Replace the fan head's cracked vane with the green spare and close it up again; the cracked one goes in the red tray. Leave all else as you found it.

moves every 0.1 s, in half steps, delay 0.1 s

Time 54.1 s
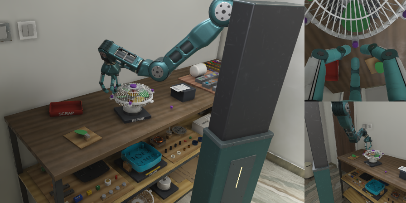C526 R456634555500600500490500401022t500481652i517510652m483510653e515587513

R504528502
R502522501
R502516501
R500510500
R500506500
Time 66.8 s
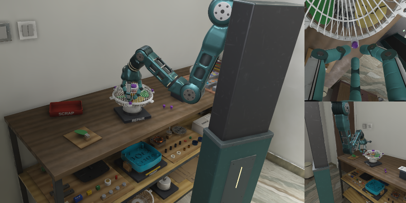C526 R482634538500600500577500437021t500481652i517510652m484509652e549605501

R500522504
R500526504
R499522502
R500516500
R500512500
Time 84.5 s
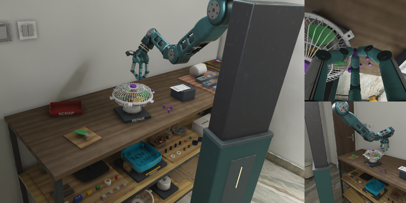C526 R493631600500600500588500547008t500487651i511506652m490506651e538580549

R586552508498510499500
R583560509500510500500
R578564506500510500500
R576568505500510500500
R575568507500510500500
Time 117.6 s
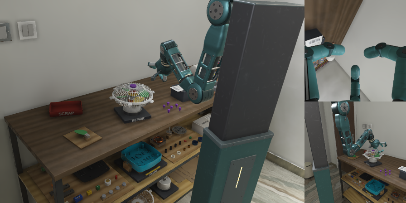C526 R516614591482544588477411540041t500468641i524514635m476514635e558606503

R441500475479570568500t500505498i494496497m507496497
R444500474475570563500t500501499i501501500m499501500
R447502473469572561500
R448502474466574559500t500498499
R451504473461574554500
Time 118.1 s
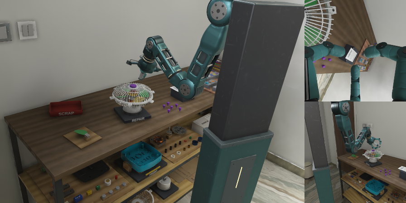C526 R501615583508561578557432547042t500470637i525514636m475515636e549604509

R455504473459572551500
R459504475455574549500
R463504476451574547500
R465504476449572543500
R469508477449570539500
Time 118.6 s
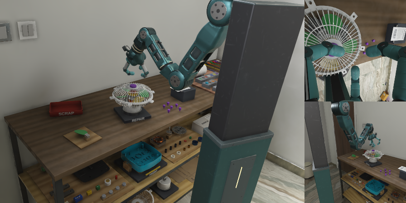C526 R489617575515592536598481509044t500469637i526515636m474515636e538599518

R474516480456560534500
R481524484465546525500
R490524488478528516500
R496520494489514508500
R499514497
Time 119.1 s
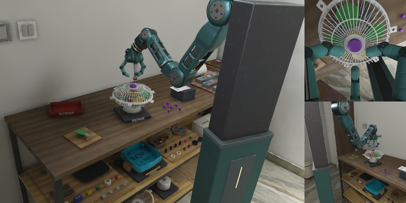C526 R484622569501600501596500470044t500469637i526515636m474515636e539597522

hold
R500502500
hold
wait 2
R500510500
R500522500
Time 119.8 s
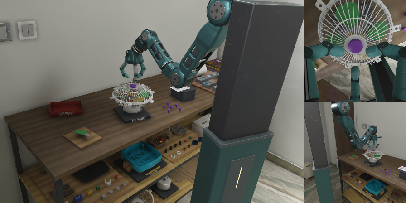C526 R484623569500600500595500469044t500469637i526515636m474515636e539598522

R500534500
R500538500
R500532500
R500522500
R500514500
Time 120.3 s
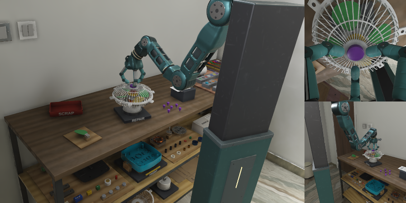C526 R484631569500600500595500469044t500469637i526515636m474515636e541599520

R500508500
R500504500
R502504501
hold
R500500500
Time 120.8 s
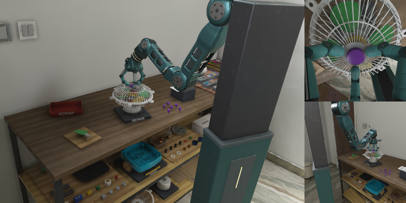C526 R484633569500600500595500470044t500469637i526515636m474515636e542600519

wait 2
Rt500501500i498499500m502499500
Rt500503500i496498500m504498500
Rt500504500
Rt500505500i496498500m504498500
Rt500504500i496498500m504498500
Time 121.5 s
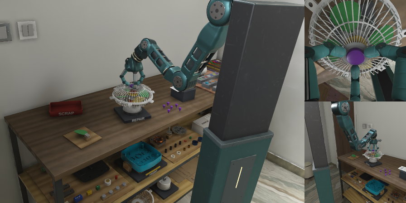C526 R484633569500600500595500469037t500473637i523513636m477513636e542600519

Rt500504500i496498500m504498500
Rt500503500i496498500m504498500
Rt500503500i501500500m499500500
Rt500500498i497498498m503498498
Rt500504496i492495495m508495495
Rt500507495i487493492m513493492
Rt500508496i487493492m513493492
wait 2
R500496500
R500492500
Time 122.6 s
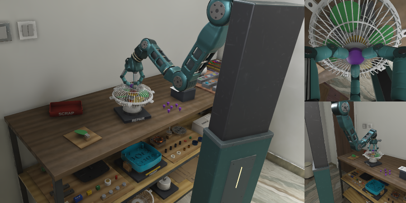C526 R484633569500600500595500469029t500477636i520511636m480511636e542600519

R500482500
R500476500
R500472500
R502468501
R504464511500502500500
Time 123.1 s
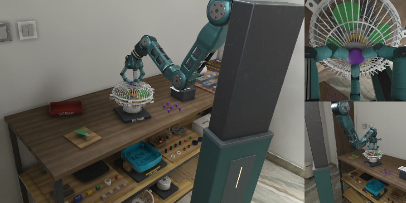C526 R484629569500600500595500470029t500477636i520511636m480511636e541599520

R507464522500506500500
R513466545500510500500
R522470567500512500500
R530476587500516500500
R532484597500518500500
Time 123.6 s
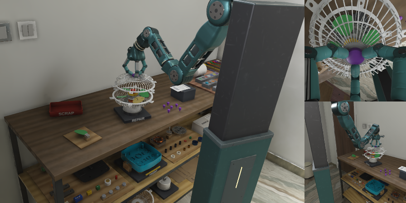C526 R486620578500600500593500463029t500477636i520511636m480511636e539595527

R533488602500518500500
R533492602500520500500
R533498602500520500500
R533502602503520499500
R533502602503518499500
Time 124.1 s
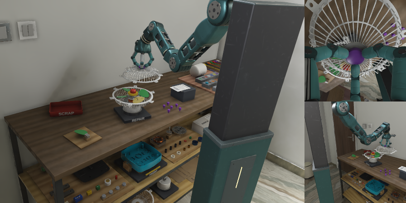C526 R494618605500600499585499448029t500477636i520511636m480511636e539586543

R534504600502518501500
R531504594502518501500
R527504583503516499500
R518502561503512499500
R510500537502508501500
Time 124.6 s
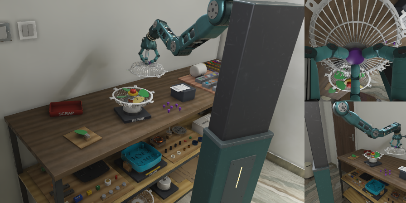C526 R502619631500600499575499434029t500477636i520511636m480511636e540570559

R505500516
R500498504
hold
hold
hold
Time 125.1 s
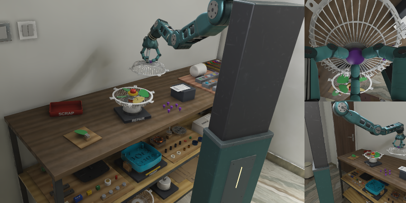C526 R504619636500600500573500432029t500477636i520511636m480511636e540565562

hold
R500502500
R500510500e500512500
R500522500t500507496i487493491m514493491e500528500
R500536500e500540500
R500546500e501544498
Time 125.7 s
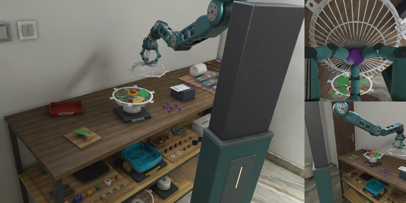C526 R504622636500600500573500432029t500477636i520511636m480511636e540568562

R500556500e501546498
R500552500e501546498
R500548500e500546500
R500542500e500546500
R501544498e501546498
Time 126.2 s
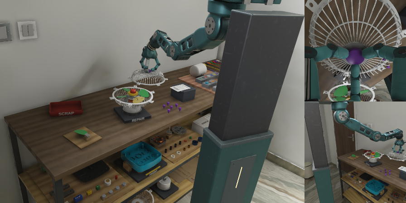C526 R504635636500600500573500432029t500477636i520511636m480511636e540580562

R501544498e501544498
R500540500e500542500
R500538500e500542500
R500540500e500542500
R500542500e500544500
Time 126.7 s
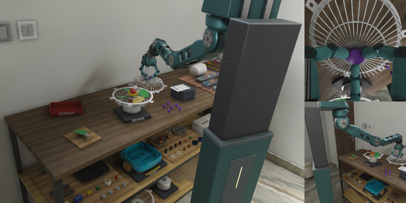C526 R504647636500600500573500432029t500477636i520511636m480511636e540592562

R500542500e500544500
R500540500e500544500
R500534500e500544500
R500520500e500532500
hold
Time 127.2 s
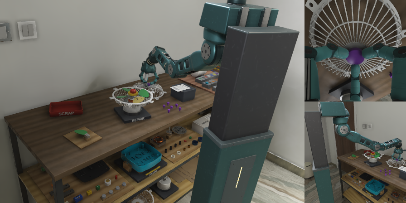C526 R504658636500600500573500432029t500477636i520511636m480511636e540603562

hold
hold
hold
R500502500
R500508500
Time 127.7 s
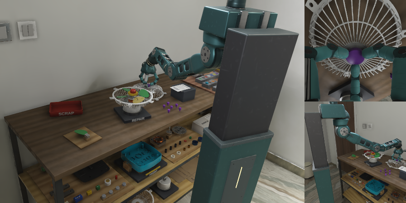C526 R504659636500600500573500432029t500477636i520511636m480511636e540605562

R498512499
R499514497
R501514498t500506497i486493490m514493490
R500514500
R500512500
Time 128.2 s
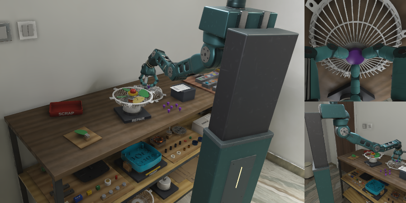C526 R504662636500600500573500432029t500477636i520511636m480511636e540606562

R500510500
R500508500
hold
R500502500
hold
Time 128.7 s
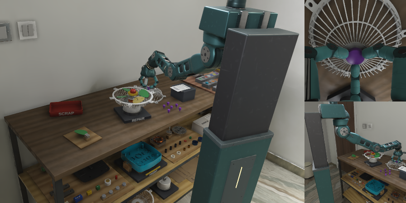C526 R504664636500600500573500432029t500477636i520511636m480511636e540605562

hold
R500504500t500503499i493496496m508496496
Rt500501500i499500500m501500500
Rt500499500i501500500m499500500
Rt500498500i502501500m498501500
Rt500497500i502501500m498501500
Rt500497500i503502500m497502500
Rt500494500i505503500m495503500
hold
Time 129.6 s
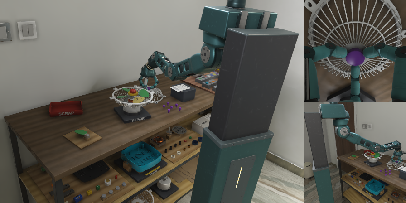C526 R504665636500600500573500432036t500474636i523513636m477513636e540605562

hold
hold
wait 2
R500496500
R500488500e501490498
R500476500e501476498
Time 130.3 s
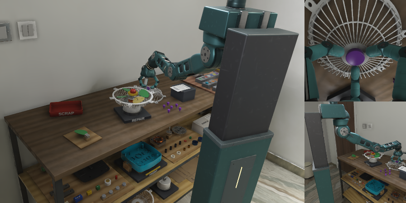C526 R504664636500600500573500432045t500469636i526515636m474515636e540605562

R500462500e501466498
R500452500e501464498
R500456500e501464498
R500460500e501464498
R501464498e501464498
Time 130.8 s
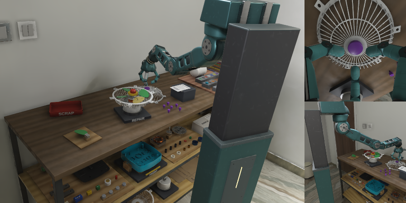C526 R504654636500600500573500432045t500469636i526515636m474515636e540597562

R500464500e501462498
R500464500e500462500
R500464500e500464500
R500464500e501464498
R500464500e501464498
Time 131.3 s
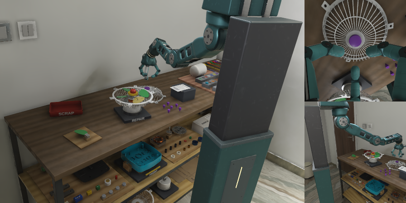C526 R504645636500600500573500432045t500469636i526515636m474515636e540587562

R500466500e501464498
R500464500e501464498
R500464500e501464498
R500464500e501464498
R500464500e501464498
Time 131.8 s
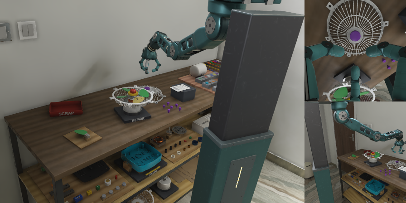C526 R504635636500600500573500432045t500469636i526515636m474515636e540578562

R500464500e501464498
R500464500e501464498
R500470500e501464498
R500480500e501466498
Re501480498
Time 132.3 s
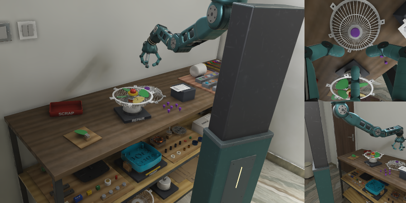C526 R504626636500600500573500432045t500469636i526515636m474515636e540568562

R500498500
hold
hold
hold
R497498487
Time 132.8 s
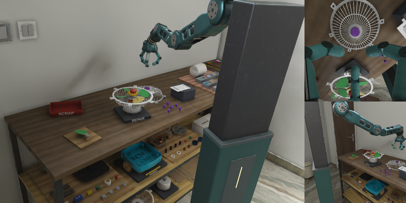C526 R504625636500600500573500432045t500469636i526515636m474515636e540566562

R491500473500496500500
R483504449500494500500
R475504429500492500500
R471508411500490500500
R468506403500490500500
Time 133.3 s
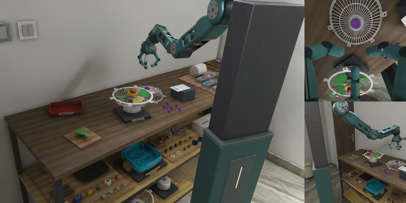C526 R501625626500600500576500435045t500469636i526515636m474515636e540576554

R469508399500488500500
R468506400500488500500
R468506400498488499500
R466508400498488499500
R466508400498490499500
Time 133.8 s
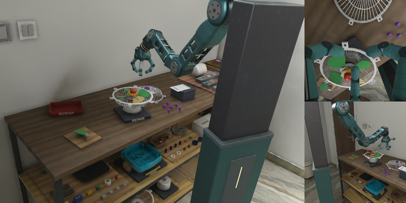C526 R493627599500600501582501443045t500469636i526515636m474515636e540592536

R468508400498490499500
R470506409500490500500
R476506420500490500500
R482504444497492501500
R488502467
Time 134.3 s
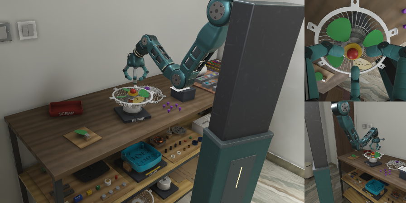C526 R485629574500600501587501451045t500469636i526515636m474515636e541599521

R494502486
R498502495500500500500
hold
hold
R500508500500502500500
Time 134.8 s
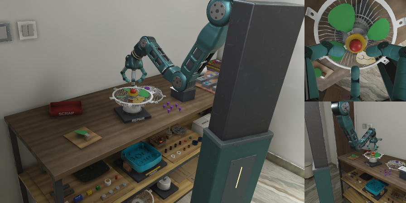C526 R484630569500600501588500453045t500469636i526515636m474515636e541600518

R500520500500506500500
R501532498498510499500
R501538498498512499500
R500534500500508500500
R500526500
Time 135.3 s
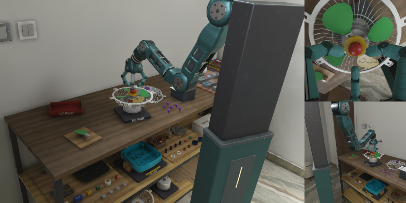C526 R484636569500600500585499447045t500469636i526515636m474515636e542601516

R500520500
R500520500
R500514500
R500508500
R500504500
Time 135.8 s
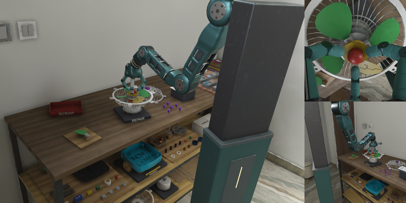C526 R484641569500600500584500446045t500469636i526515636m474515636e544602515

hold
hold
hold
Rt500503500i496498500m504498500
hold
R500500500t500504500i496498500m504498500
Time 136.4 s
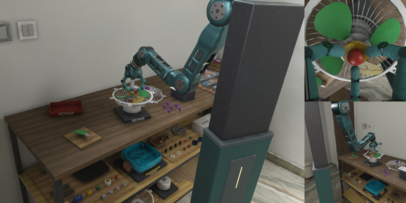C526 R484642569500600500584500446041t500471636i525514636m475514636e544602515

Rt500504500i496498500m504498500
Ri496498500m504498500
Rt500503500i496498500m504498500
Rt500503500i496498500m504498500
Rt500503500i501500500m504498500
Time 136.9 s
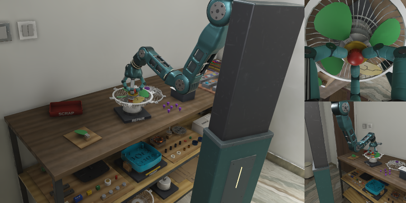C526 R484642569500600500584500446030t500476636i520511636m481511636e544602515

Rt500504501m504498500
Rm500500499
Rt500501499i495497498m504498498
Rt500505495i489493494m510494493
Rt500510492i483490489m516491488
Rt500508495i488493492m512493491
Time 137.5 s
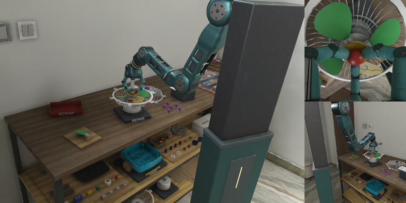C526 R484642569500600500584500446025t500479636i519511636m483510636e544602515

Rt500507496i489494493m511493492
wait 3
R499498502500472500500
R500498500500444500500
R499498502501430503500
R499498502499428502500
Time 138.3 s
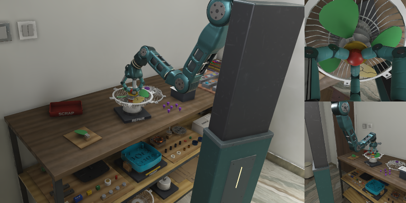C526 R484642569501600500595499470024t500479635i518511636m484509636e544601516

R497498501500428500500t500508495i488493492m513492491
R497498501500430500500t500509494i486492491m514491490
R497498501499428502500t500510493i484491489m516490488
R497498501499428502500m516490488
R497498501500428500500m516490488
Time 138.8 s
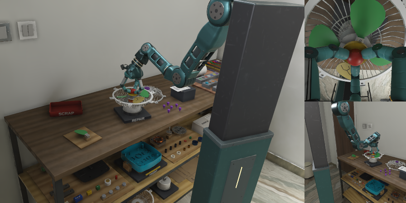C526 R484642569500600500594500534024t500479635i518511636m483510636e541598524

R497498501500428500500m516490488
R498498499498430499500
R496498498498434499500
R496498498500458500500
hold
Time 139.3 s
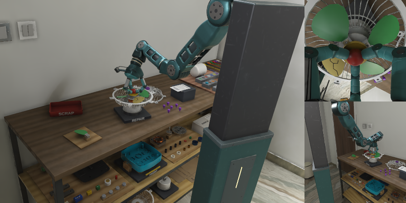C526 R484642569500600500557500582024t500479635i518511636m483510636e535592532

R496498498500496500500
Rm515490488
Rm515490488
R498500499m515490488
Rm515489488
Rm515489488
Rm515489488
Rt500509494i486493491m513491490
Rt500504498i494497497m506496497
Rt500499500i500500501m500500501
Ri501500500m499500500
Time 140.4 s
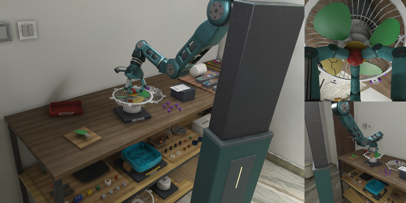C526 R484642569500600500554500584024t500479636i518511636m483510636e535591533

Rt500498500i502501500m499501500
Rt500498499i502501499m498501499
Rt500497499i502501499m498501499
Rt500498500i502501500m498501499
Ri501500500
Rm499501500
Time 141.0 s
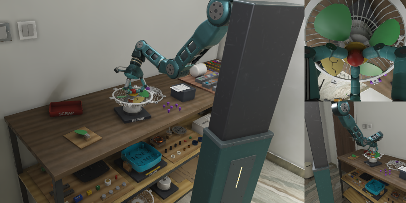C526 R484642569500600500554500584032t500475635i522512636m480512636e535591533

Rm498501501
Rt500500501i500500501
hold
R501500503
R494500517500508500500
R486498536500518500500
R503498526500516500500
R527500500
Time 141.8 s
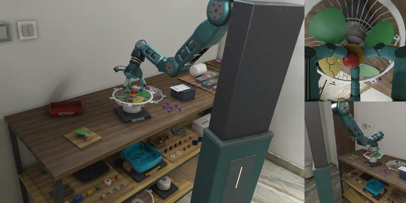C526 R482642572500600500559500581034t500475637i522513637m478513637e533589535

R540502475
R543502459
R522502462t500506498
R488500467t500504498
R459502475t500501499i499499499
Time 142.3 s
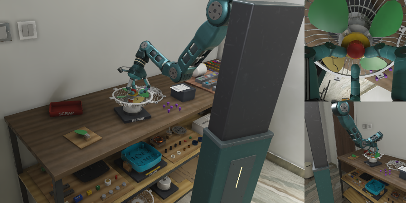C526 R488642568500600501562500578036t500474637i523513637m478513637e539595529

R444502483t500499500i495497498
R454502501i492496497
R476500526i493496497
R501498546i498499499
R516498557i501500500m504498499
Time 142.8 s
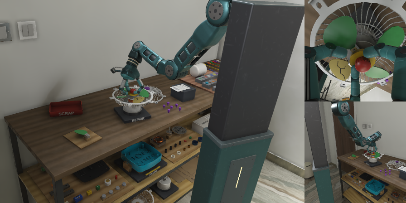C526 R479642566501600500562500579036t500475636i521512636m474515637e533591531

R526500542m508496497
R534502508m507496497
R539502477m502499499
R543504455t500504499
R524502456t500506499m499501501
